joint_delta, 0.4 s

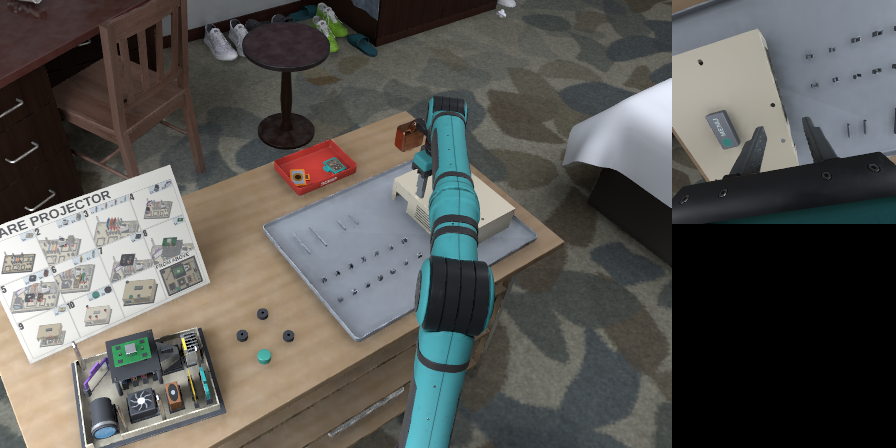R joints 63 13 85 0 82 -40, 399 -649 143, 0 1 -100, 39 92 1, 49. Camera -11 498 1216, 35 -60 -72, -83 -55 6

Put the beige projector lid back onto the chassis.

R553571423495502430500
